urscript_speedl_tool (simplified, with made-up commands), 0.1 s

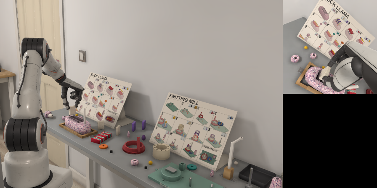R -397 592 1692, 0 100 -1, 70 0 72, 20, tips 21 38 176, 22 96 178, 9 64 89, -14 60 80, -31 60 72. Base. Camera 1552, 1 29 96, 100 -3 0

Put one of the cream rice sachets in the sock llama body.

speedl(in_tool([0.000, 0.000, 0.000, 0.00, 0.00, 0.00]), a=5)
rq_move(246)
set_thumb([0.000, 0.000, 0.000])
set_index([0.000, 0.000, 0.000])
set_middle([0.000, 0.000, 0.000])
set_ring([0.000, 0.000, 0.000])
set_little([0.000, 0.000, 0.000])
set_base([0.000, 0.000, 0.00])
